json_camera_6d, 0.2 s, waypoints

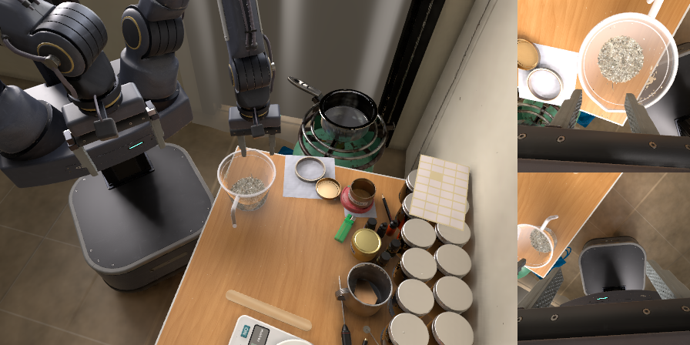R -228 -32 639, 2 59 80, -87 40 -27, 110. L -2 -54 888, 6 63 77, -100 6 3, 56. Camera 1387, -3 -59 -80
{"right": {"position": [-0.228, -0.032, 0.639], "rotation": [0.487, 0.695, -0.528, -0.873, 0.404, -0.273], "gripper": 0.110}, "left": {"position": [-0.002, -0.054, 0.888], "rotation": [0.022, 0.771, -0.637, -0.998, 0.056, 0.034], "gripper": 0.056}}

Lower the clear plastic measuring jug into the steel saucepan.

{"right": {"position": [-0.228, -0.032, 0.639], "rotation": [0.487, 0.695, -0.529, -0.873, 0.405, -0.272], "gripper": 0.110}, "left": {"position": [-0.024, -0.011, 0.856], "rotation": [-0.090, 0.781, -0.618, -0.995, -0.041, 0.093], "gripper": 0.056}}
